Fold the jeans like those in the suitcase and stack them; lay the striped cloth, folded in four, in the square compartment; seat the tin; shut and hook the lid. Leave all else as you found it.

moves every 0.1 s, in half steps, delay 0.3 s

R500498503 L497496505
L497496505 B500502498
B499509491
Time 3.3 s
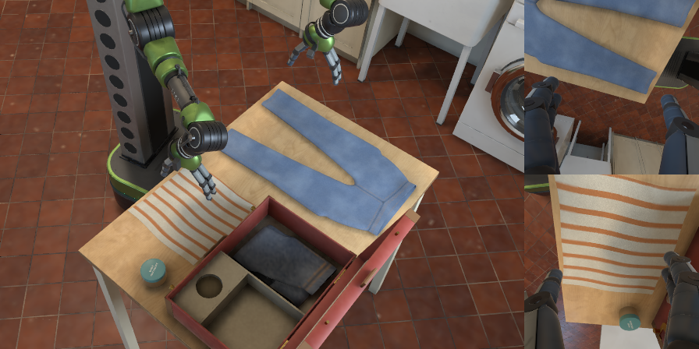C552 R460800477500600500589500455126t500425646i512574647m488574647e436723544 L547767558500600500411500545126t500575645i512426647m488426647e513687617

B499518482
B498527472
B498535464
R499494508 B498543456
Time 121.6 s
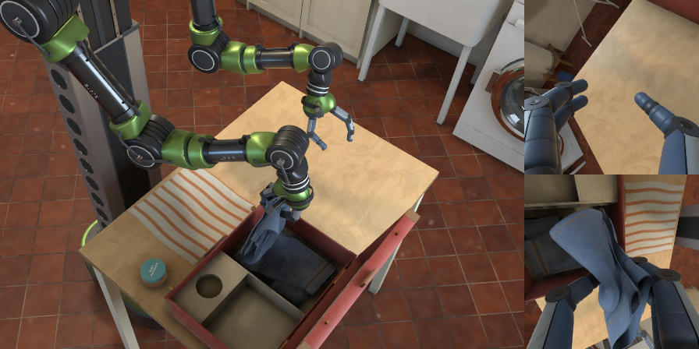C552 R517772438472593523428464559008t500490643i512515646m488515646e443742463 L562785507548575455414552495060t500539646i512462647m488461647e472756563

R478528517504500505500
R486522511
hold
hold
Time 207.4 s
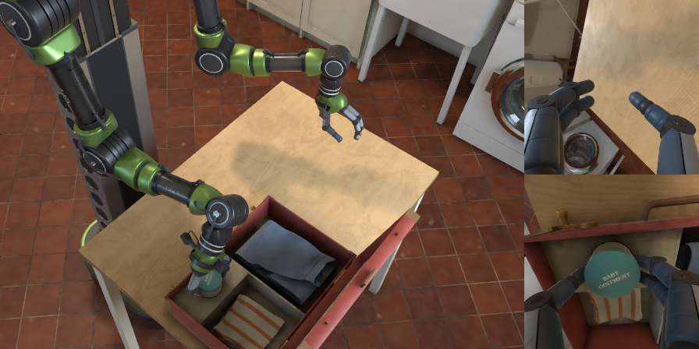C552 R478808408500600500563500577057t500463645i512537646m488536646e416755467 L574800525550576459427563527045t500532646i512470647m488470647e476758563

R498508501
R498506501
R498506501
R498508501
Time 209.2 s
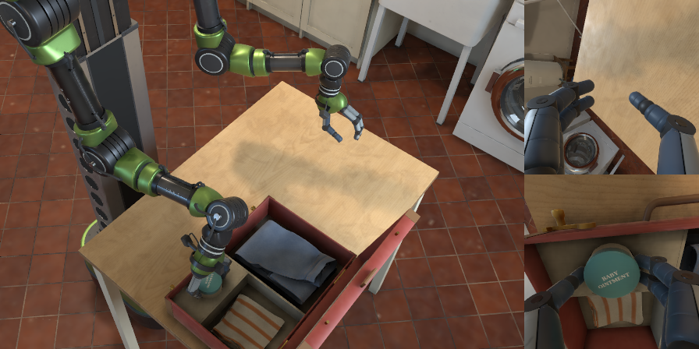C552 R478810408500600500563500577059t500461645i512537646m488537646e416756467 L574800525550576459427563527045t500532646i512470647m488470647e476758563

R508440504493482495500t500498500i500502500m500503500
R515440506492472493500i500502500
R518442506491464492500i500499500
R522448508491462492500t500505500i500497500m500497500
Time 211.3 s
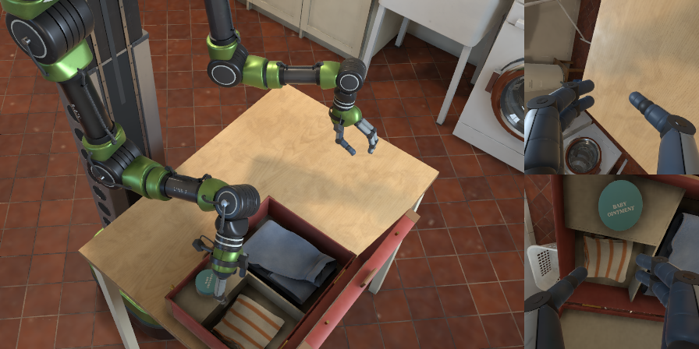C552 R493792397507600494538503592062t500460646i512539646m488539646e421757460 L584801512550577459427562528045t500532646i512470647m488470647e484758552

hold
hold
hold
hold
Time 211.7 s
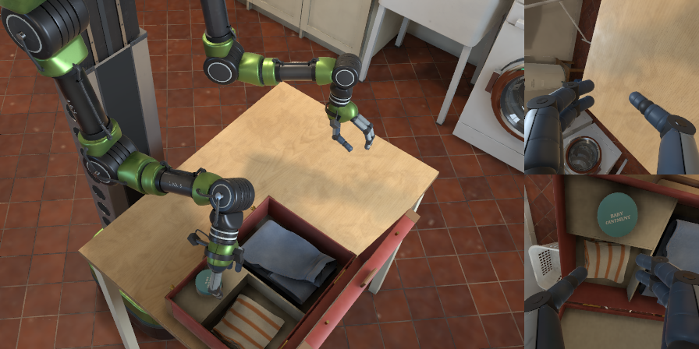C552 R490789400508599493538504592062t500460646i512539646m488539646e420757460 L581800515550576458427563527045t500532646i512470647m488470647e483758553

hold
hold
hold
hold
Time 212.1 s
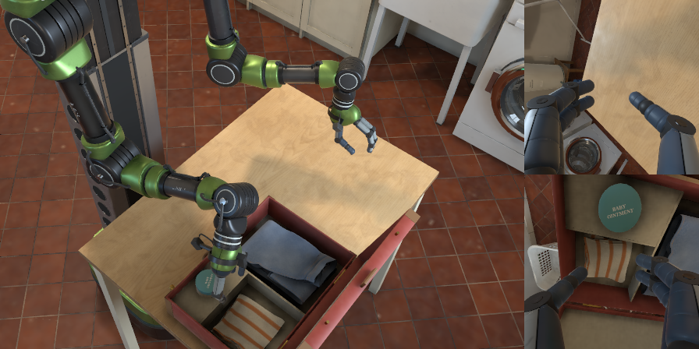C552 R491791398507600493538503592062t500460646i512539646m488539646e420757460 L583800514550576459427563528045t500532646i512470647m488470647e484758552

hold
R506486501498492497500t500501500
R511472501495484497500i500499500m500499500
R520460499493478495500t500504499i500497500m500497500
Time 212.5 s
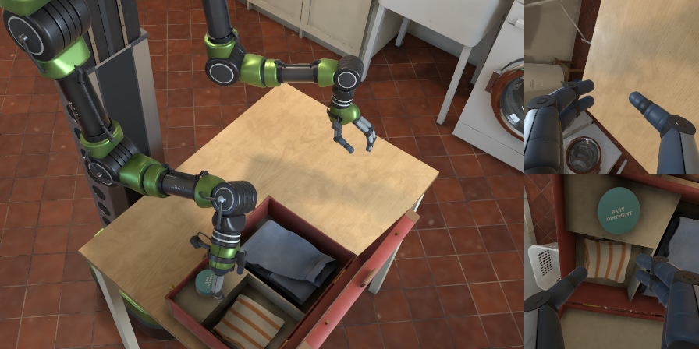C552 R491790399507599493538504592062t500460646i512539646m488539646e420757460 L582800514550576459427563528045t500532646i512470647m488470647e484758552

R524454498492474496500t500500499i500499500m500499500
R530448496492472496500t500504500i500497500m500497500
R532446495492470496500t500501500i500499500m500499500
R536440494492468496500
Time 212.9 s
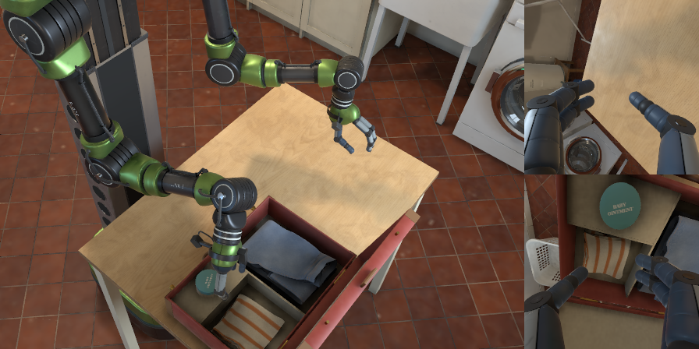C552 R493787399509599492532505594060t500461646i512538646m488538646e420757460 L582800514550576459427563528045t500532646i512470647m488470647e484758553

R541436493493466498500t500501500i500499500m500499500
R545428492492464499500t500500501
R550422489493462501500t500501500
R554414488491460502500
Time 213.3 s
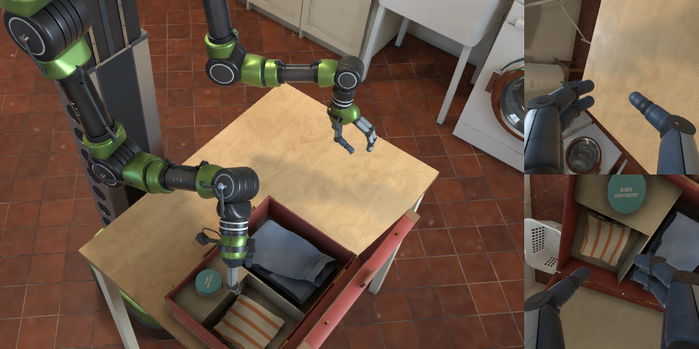C552 R498779398513599489517509598056t500463645i512536646m488536647e423756459 L582800514550576459427563528045t500532646i512470647m488470647e484758552

R558408487492460503500
R563400486495458507500i500499500m500499500
R564396484496458508500
R567394482499460508500t500504500i500497500m500497500
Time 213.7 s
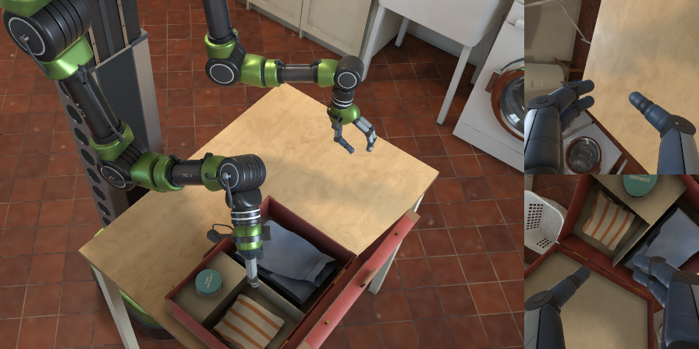C552 R506767396515598488496513599055t500464645i512536647m488536647e429754456 L582800514550576459427563528045t500532646i512470647m488470647e484758552

R569394481500462510500t500501500i500498500m500498500
R572398478502462509500t500503500i500497500m500497500
R573402475503464510500t500501500i500499500m500499500
R577412472503466510500t500500501
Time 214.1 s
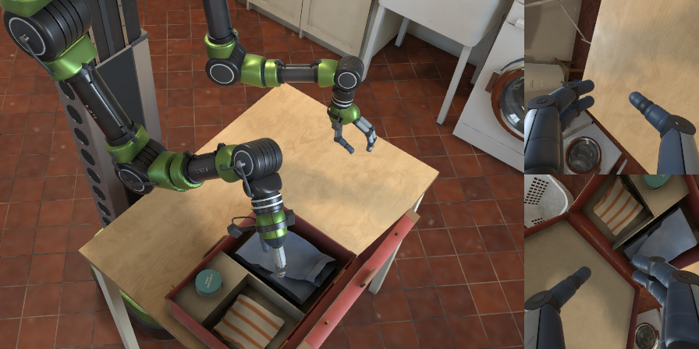C552 R517751394513599489473514595053t500465645i512535647m488535647e442748449 L582800514550576459427563528045t500532646i512470647m488470647e484758553

R580420469503470510500t500500501i500499500
R581432466505472509500t500499500
R579442465506476508500t500502499m500499500
R578454463506480508500t500501499
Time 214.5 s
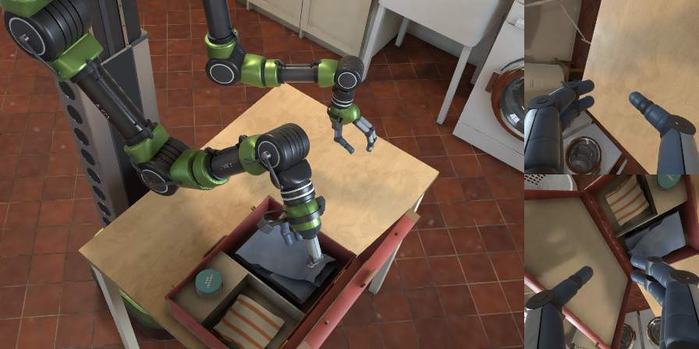C552 R529736390509599493454510588049t500467646i512533647m488533647e457736441 L582800514550576459427563528045t500532646i512470647m488470647e484758553

R576466460506484508500
R574480459506488508500i500499500m500499500
R570492457505490506500
R566502458507494505500t500504500i500497500m500497500
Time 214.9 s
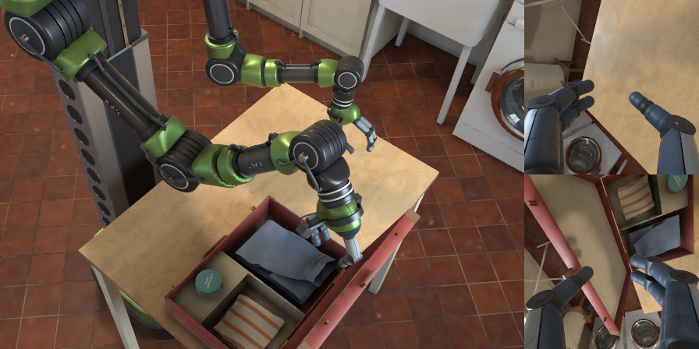C552 R543726384504600497441505581048t500468645i512532647m488532647e469722434 L582800514550576459427563528045t500532646i512470647m488470647e484758553

R560508460507496505500t500500501i500499500m500499500
R540508470t500500501
Rt500499500
R506502495
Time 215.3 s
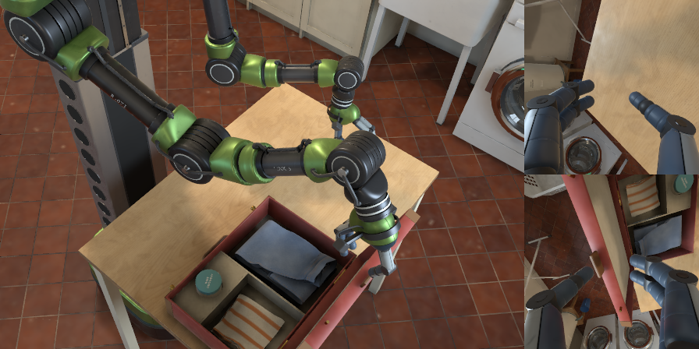C552 R555724377499600501436498577046t500468645i512531647m488531647e476707428 L582800514550576459427563528045t500532646i512470647m488470647e484758553

R499500498499500498500
hold
hold
R496504501501500502500t500502500i500498500m500498500
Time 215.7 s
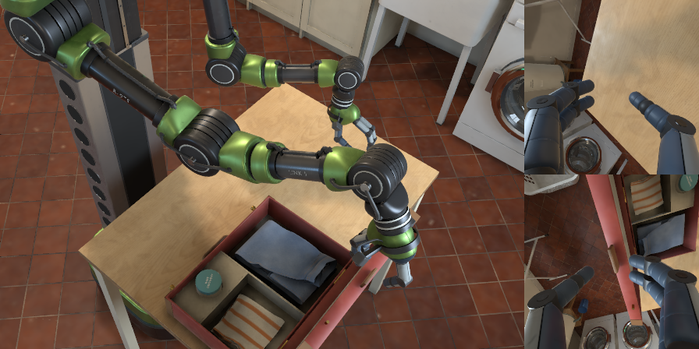C552 R560725374497600503435496576045t500468646i512530647m488530647e479698426 L582800514550576459427563528045t500532646i512470647m488470647e484758553

R496508501t500506499i500495499m500495499
R496514501502500503500t500501500i500499500m500499500
R496518501504500505500t500508498i500494499m500494499
R494520502504500505500t500502500i500497500m500497500
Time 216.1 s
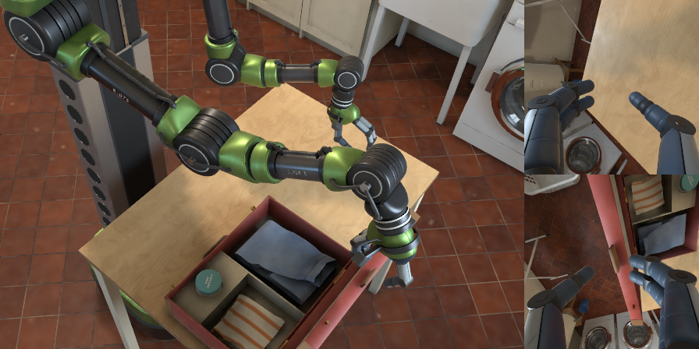C552 R560725373497600503435496576044t500469645i512530647m488530647e479698426 L582800514550576459427563528045t500532646i512470647m488470647e484758553

R493520501504500505500t500503500
R493520501504500505500t500510497i500492498m500492498
R494518499504500505500t500503501i500496501m500496501
R496516501504500505500t500502502i500497501m500497501
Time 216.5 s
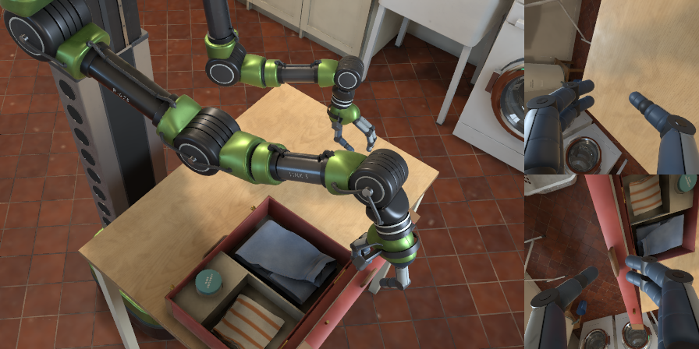C552 R560728374495600504436493576033t500475644i512525646m488525646e480698426 L582800514550576459427563528045t500532646i512470647m488470647e484758553

R496512501t500500502i500498501m500498501
R496510501502500503500t500502500
R496506501t500509497i500492498m500492498
Rt500502499i500498499m500498499
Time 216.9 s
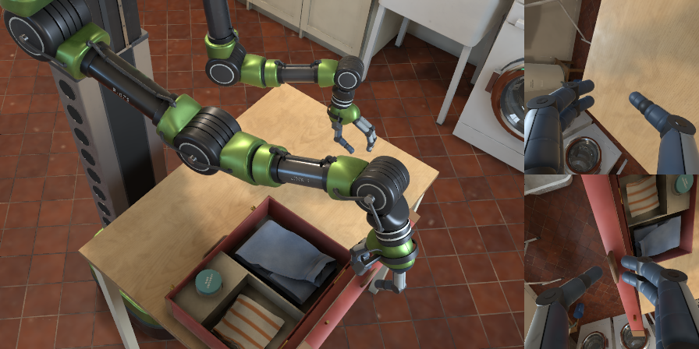C552 R559731374492599507436490576025t500479645i512521646m488521646e480696425 L582800514550576459427563528045t500532646i512470647m488470647e484758553

Rt500507498i500495499m500495499
Rt500499501i500500501m500500501
Rt500504499i500496499m500496499
Rt500498501i500501500m500501500
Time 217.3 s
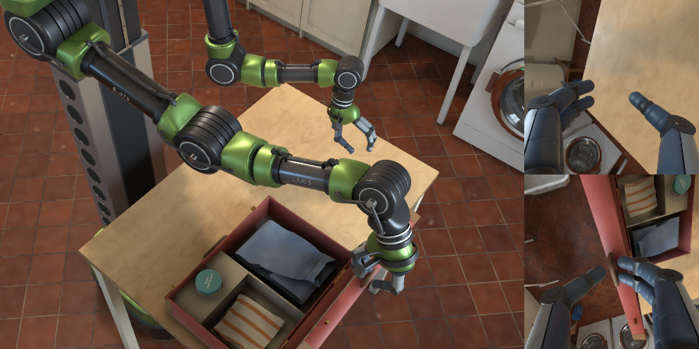C552 R559733374490599508436488576014t500485644i512515645m488516645e480695425 L582800514550576459427563528045t500532646i512470647m488470647e484758553

Rt500506498i500495498m500495498
Rt500511496i500491497m500491497
Rt500512495m500490497
Rt500506498i500495499m500492498
Rt500501500i500500501m500495499
Rt500500501i500501501m500496499
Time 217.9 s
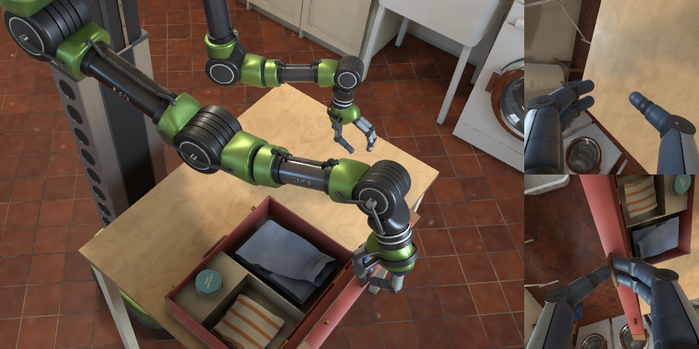C552 R559733374490599508436488576003t500491642i512509644m488513645e480695425 L582800514550576459427563528045t500532646i512470647m488470647e484758553

Rt500499501i500502501m500497500
Rt500499501i500502501m500498500
hold
Rt500499501m500498500
R496500501t500498501i500501501m500499500
R488498507499498498500
R478496515496498495500t500497501i500503501m500501500
R471492521495498494500m500501500
R469490522495500494500t500498500
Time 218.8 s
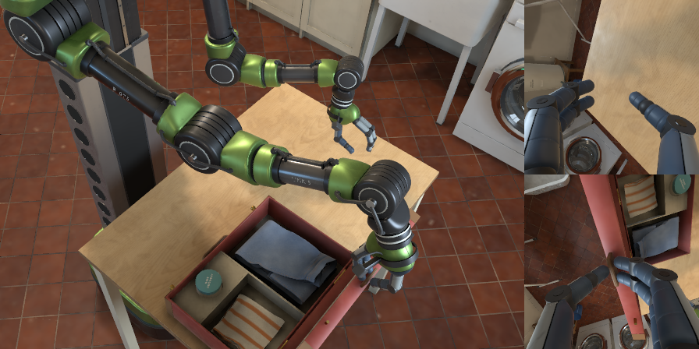C552 R559733374490599508436488576008t500488645i512512646m488513647e480695425 L582800514550576459427563528045t500532646i512470647m488470647e484758553

R477492516496500495500
hold
hold
hold
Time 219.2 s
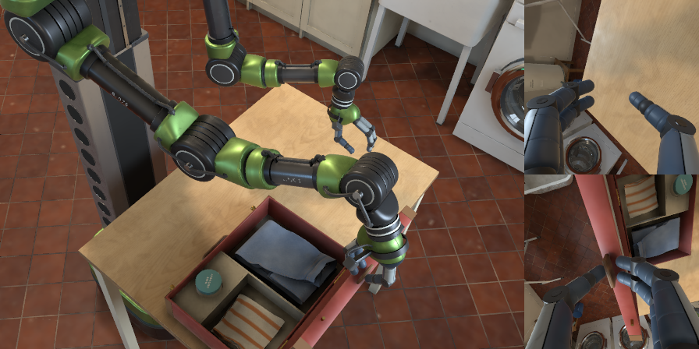C552 R556732376494600505435492575013t500484646i512514647m488514647e477704427 L582800514550576459427563528045t500532646i512470647m488470647e484758553

hold
R486494508498500497500t500501500
R478492517496500495500
R467490526492498493500t500502500
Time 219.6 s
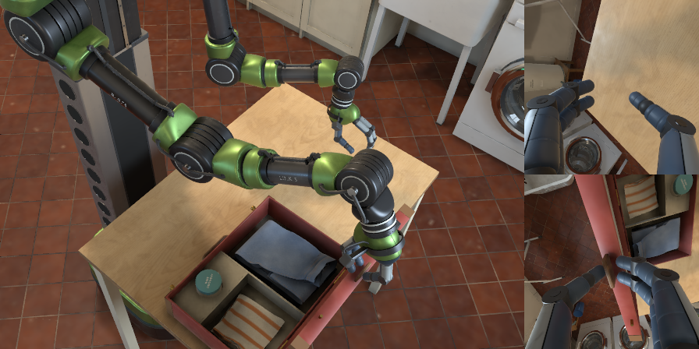C552 R555732377494600504435493575013t500484646i512514647m488514647e476706428 L582800514550576459427563528045t500532646i512470647m488470647e484758553

R461488531491498492500
R455490536490498490500t500502499
R448490541488498489500
R439494549487498487500
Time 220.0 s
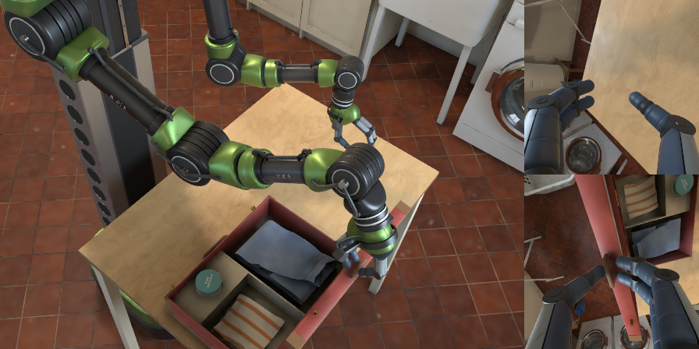C552 R552731379497600502434497575013t500484646i512514647m488514647e475711429 L582800514550576459427563528045t500532646i512470647m488470647e484758553

R431496555485496484500
R423500561483496482500
R417504566481496482500
R414510569481498482500
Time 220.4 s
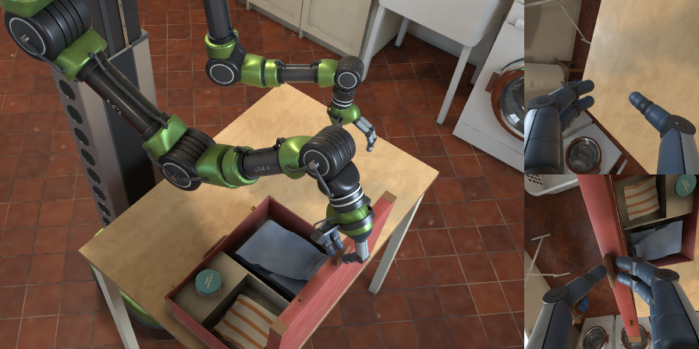C552 R544730386504600495434506575012t500485645i512514647m488514647e469722435 L582800514550576459427563528045t500532646i512470647m488470647e484758553

R412516570479498481500
R414522569479498481500
R416526567481498482500
R420530564481498482500
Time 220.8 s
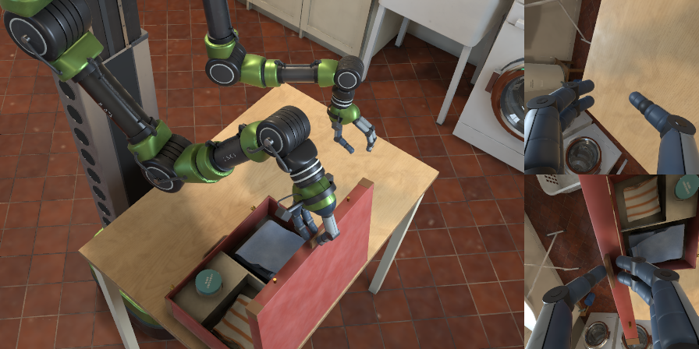C552 R532731396514598484434522572012t500485645i512514647m488514647e457737443 L582800514550576459427563528045t500532646i512470647m488470647e484758553

R427532559482498484500
R434534552483498485500t500499500
R444532545484498487500
R452530539487498487500
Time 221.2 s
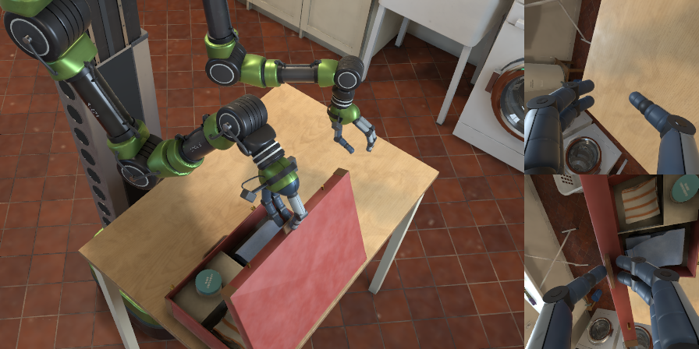C552 R520735407525593473436537568012t500485645i512514647m488514647e440750454 L582800514550576459427563528045t500532646i512470647m488470647e484758553

R458528534488498489500
R463526527490498490500
R470522524492498493500
R478514515
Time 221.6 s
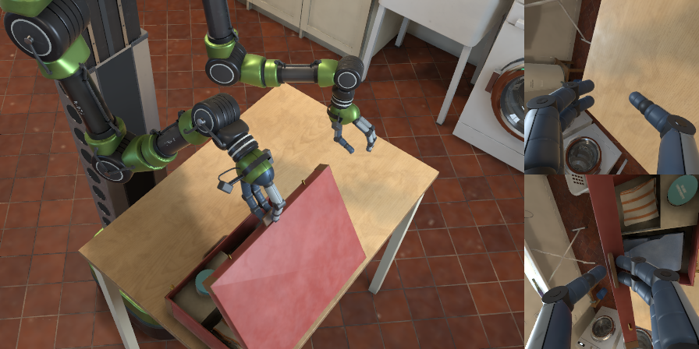C552 R511740414532588466439547563013t500485645i512514647m488514647e423756463 L582800514550576459427563528045t500532646i512470647m488470647e484758552

R489508509498500497500
hold
R497500502m500499500
hold
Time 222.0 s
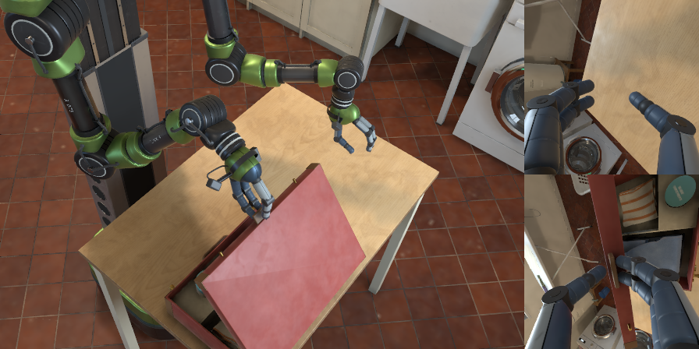C552 R507743417536586463440552561013t500485645i512514647m488515647e412758467 L582800514550576459427563528045t500532646i512470647m488470647e484758552

hold
R491504505499500498500
R483512511495500497500t500497501i500503500m500502500
R474522518492498493500
R466532525490498490500t500498500m500502500
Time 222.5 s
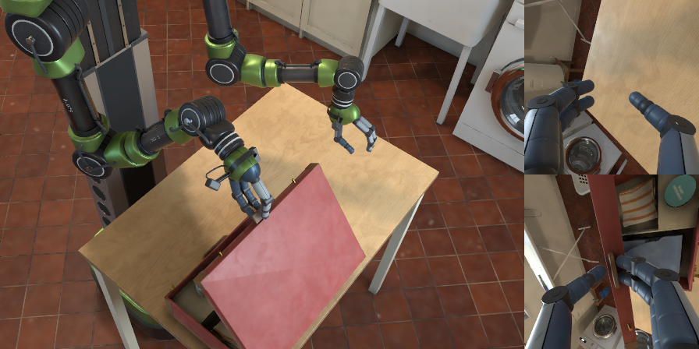C552 R507743417536585462440552561013t500485645i512514647m488514647e410758468 L582800514550576459427563528045t500532646i512470647m488470647e484758552

R459542532484498487500
R452554539483500485500
R447566542481500482500
R444576545479500481500
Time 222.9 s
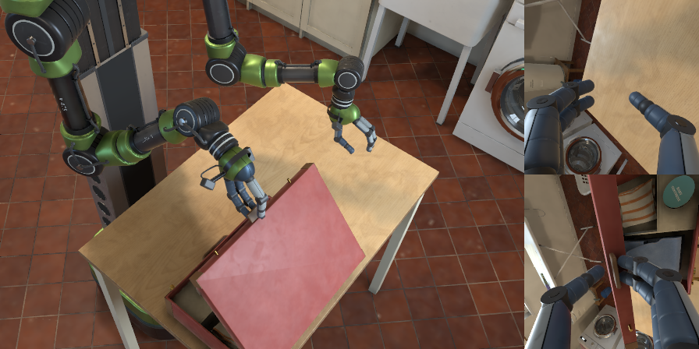C552 R504746419539583460441556558018t500482646i512517647m488517647e402759470 L582800514550576459427563528045t500532646i512470647m488470647e484758552

R445582544478498479500
R448588544477498480500
R451592541477498480500m500499499
R456594538477498480500
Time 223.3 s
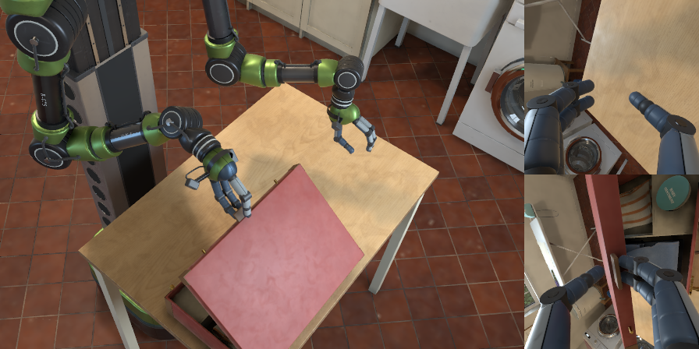C552 R496756426545575451447567553018t500482645i512517647m488517647e381756473 L582800514550576459427563528045t500532646i512470647m488470647e484758552

R462592533479498481500
R467590529479498481500
R472586525479498481500
R476582522481498482500
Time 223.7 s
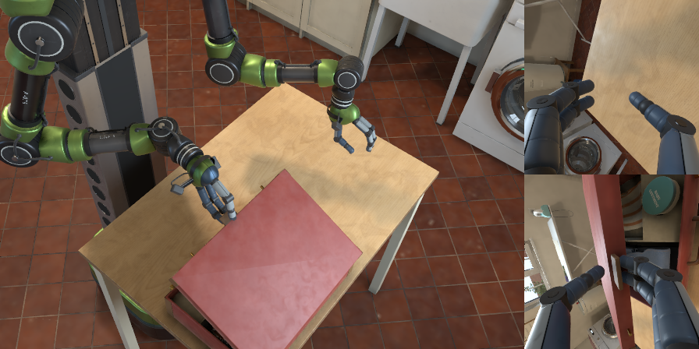C552 R488771432553563443454578543018t500482645i512517647m488517647e365750468 L582800514550576459427563528045t500532646i512470647m488470647e484758552

R481574518483500485500
R486566514486500486500
R490556510488500489500
R491548507490500490500i500499499
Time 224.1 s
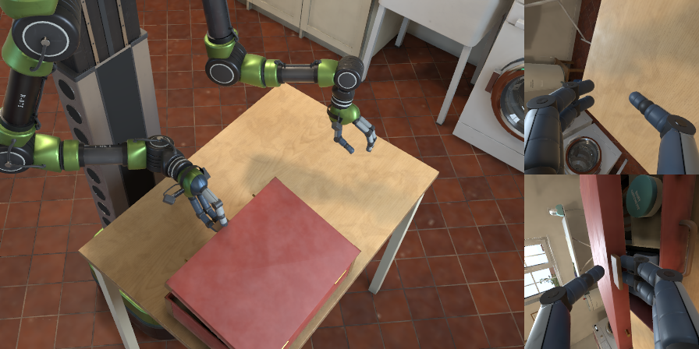C552 R484785436559550437463587533019t500482645i512518647m488517646e362749462 L582800514550576459427563528045t500532646i512470647m488470647e484758552

R494540505492500493500
R495532504493500495500i500498499
R495524504495500497500m500499500
R497520502i500498500
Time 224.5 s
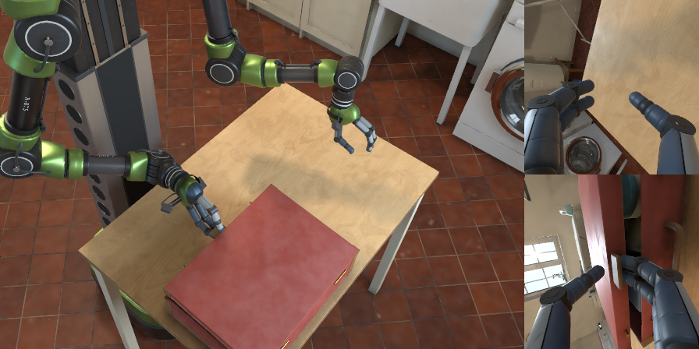C552 R482795437562541433469591527019t500482645i512518647m488517646e366751460 L582800514550576459427563528045t500532646i512470647m488470647e484758552

R497516502498500497500
R497512502498500497500
R497510502
R498510501498502497500
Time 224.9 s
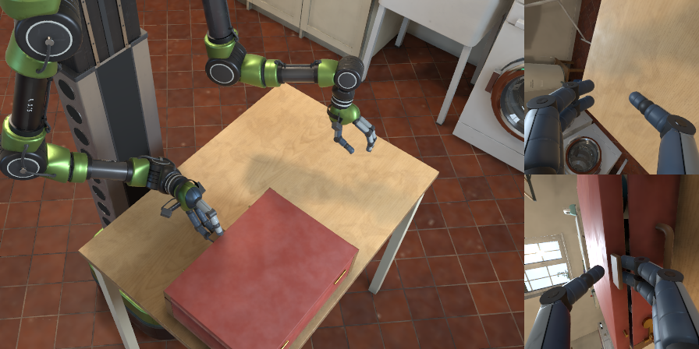C552 R482799438563537432471593524018t500482645i512518646m488517646e369752460 L582800514550576459427563528045t500532646i512470647m488470647e484758552

R498510501
R498508501
Ri500501500
R498502501i500501500
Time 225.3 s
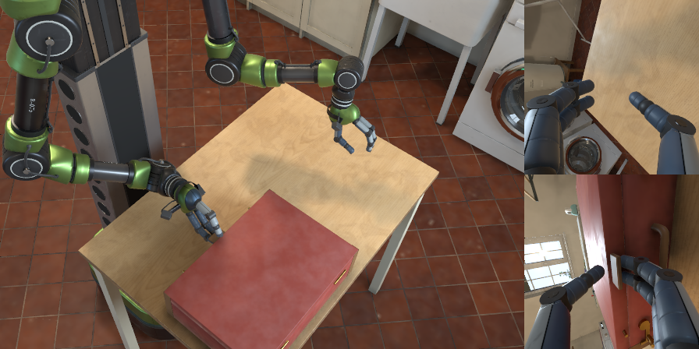C552 R482801438564535432473593523018t500482645i512517647m488517646e371752460 L582800514550576459427563528045t500532646i512470647m488470647e484758552

hold
hold
hold
Lt500499500
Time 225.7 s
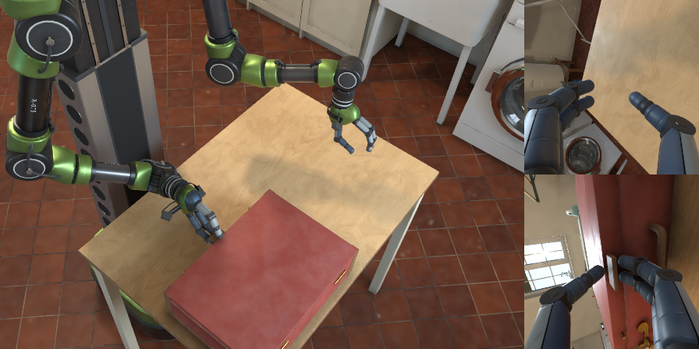C552 R482802438564534431473594522018t500482645i512517647m488517646e372753461 L582800514550576459427563528045t500532646i512470647m488470647e484758552

Lt500490502i500503502m500503502
Lt500468502i500508505m500508505
Lt500448495i500511508m500516508
Lt500440482i500519506m500518506
Lt500457481i500516503m500515503
Lt500478487i500512500m500510500
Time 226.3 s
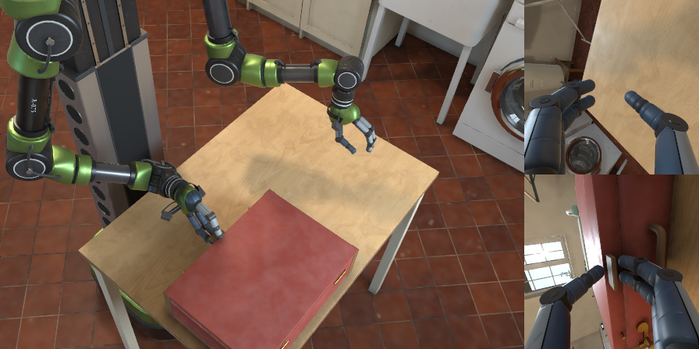C552 R482802438564535431473594522018t500482645i512517647m488517646e372753461 L582800514550576459427563528031t500520648i512472649m488472649e484758552

Lt500485490i500505500m500505500
Lt500492495i500513496m500513495
Lt500500497i500517484m500517485
Lt500514500i500519466m500517466
